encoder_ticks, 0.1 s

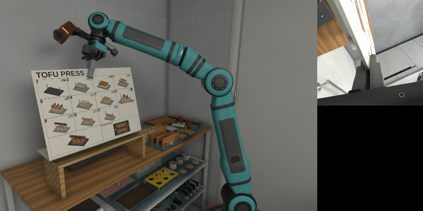R joints -46 9 61 27 102 -41, 456 545 423, -26 37 -89, -97 -11 24, 3. Base. Camera -343 889 489, 73 -65 -22, -66 -75 1
1529,2155,2742,2359,3214,1585,3,0,0,2048

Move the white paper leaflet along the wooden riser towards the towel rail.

1496,2166,2722,2339,3175,1688,0,0,0,2048
